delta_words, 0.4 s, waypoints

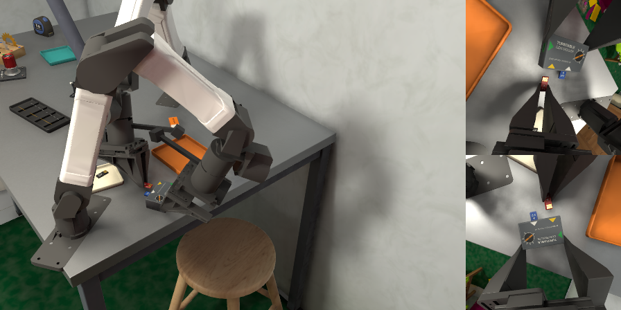R -116 640 710, -39 91 16, 34 -2 94, 70. L -184 643 759, 5 94 -34, -32 -31 -89, 11. Camera 660, 1 60 80, 100 -2 0

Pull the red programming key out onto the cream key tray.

R left 2 up 12 near 5 tipaway 1 ccw 5 close 10 L left 22 up 29 away 5 tipaway 4 cw 2 tipleft 2 close 3
